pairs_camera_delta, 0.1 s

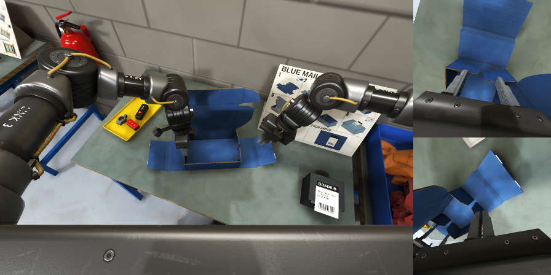R 210 14 712, -34 45 83, 83 56 3, 4. L -86 32 759, 1 52 85, -4 -85 52, 64. Base. Head 0 58. Camera 744, 0 -53 -85

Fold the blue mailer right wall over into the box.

R: position x=+56 y=-12 z=+16 rotation rx=+9.2 ry=-11.1 rz=-16.2 grip=-4 | L: position x=-1 y=+6 z=+7 rotation rx=-0.4 ry=-0.2 rz=+0.1 grip=+1
